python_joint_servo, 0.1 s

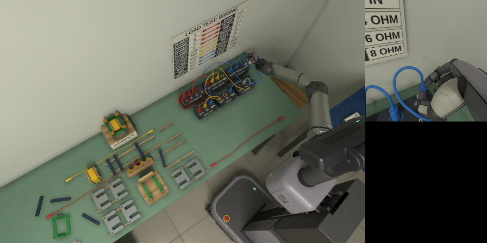R joints 89 60 55 60 29 12 -34, 651 -463 97, 65 32 -69, 47 -88 3, 3, tips 15 27 91, 16 46 92, 5 38 52, -8 37 47. Torso joints 797. Base. Camera 224 442 1329, 28 -28 -92, -68 -73 1
arm.servo_j([1.548, 1.039, 0.963, 1.045, 0.511, 0.213, -0.594])
arm.gripper.move(0.003)
arm.move_thumb(0.015, 0.027, 0.091)
arm.move_index(0.016, 0.046, 0.092)
arm.move_middle(0.005, 0.038, 0.052)
arm.move_ring(-0.008, 0.037, 0.047)
torso.move(0.797)
base.move(0.000, 0.000, 0.000)

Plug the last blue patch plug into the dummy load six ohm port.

arm.servo_j([1.489, 1.034, 1.011, 1.022, 0.459, 0.204, -0.561])
arm.gripper.move(0.000)
arm.move_thumb(0.016, 0.039, 0.086)
arm.move_index(0.018, 0.034, 0.085)
arm.move_middle(0.005, 0.038, 0.053)
arm.move_ring(-0.008, 0.036, 0.047)
